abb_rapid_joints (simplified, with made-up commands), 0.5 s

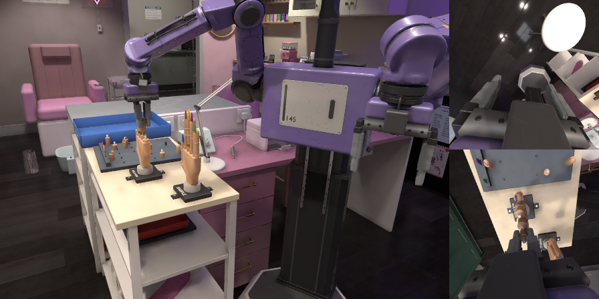R joints 151 -16 -51 114 57 -74 79, 381 -454 190, 0 0 -100, -86 51 0, 16. L joints 151 36 34 96 -16 -95 60, 504 248 244, 0 0 -100, 0 -100 0, 94. Torso joints 734. Base. Camera 1115 268 475, -81 -47 -35, -51 86 2
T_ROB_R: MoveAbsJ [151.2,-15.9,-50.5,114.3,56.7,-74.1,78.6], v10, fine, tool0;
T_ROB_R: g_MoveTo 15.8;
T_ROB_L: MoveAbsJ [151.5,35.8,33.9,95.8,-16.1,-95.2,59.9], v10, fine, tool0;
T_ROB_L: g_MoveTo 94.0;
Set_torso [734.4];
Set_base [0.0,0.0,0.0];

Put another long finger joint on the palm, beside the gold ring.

T_ROB_R: MoveAbsJ [148.4,-13.8,-49.1,114.7,57.2,-69.4,75.9], v30, fine, tool0;
T_ROB_R: g_MoveTo 0.0;
T_ROB_L: MoveAbsJ [150.8,34.9,34.2,94.9,-15.7,-95.3,59.9], v10, fine, tool0;
